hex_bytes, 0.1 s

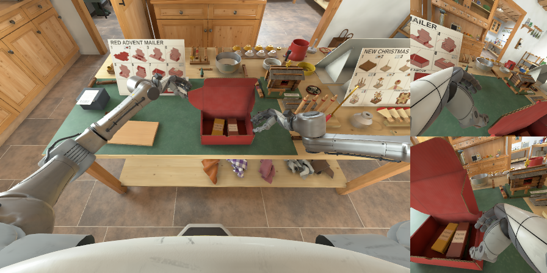R 229 569 470, -71 71 3, 15 11 98, 46, tips 14 20 134, 25 82 136, 6 82 135, -11 83 132. L -83 507 633, 82 58 -2, -1 -1 -100, 60, tips 12 -13 134, 25 -89 135, 6 -89 135, -12 -89 131. Base. Head 0 54. Camera 1428, 0 82 58, 100 0 0

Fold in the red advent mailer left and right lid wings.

7FB7FE7FA8008008008F68008008008008008008017FF80C8008008008127F58158088068076CD800800800800800800800800800800800800800800800800800
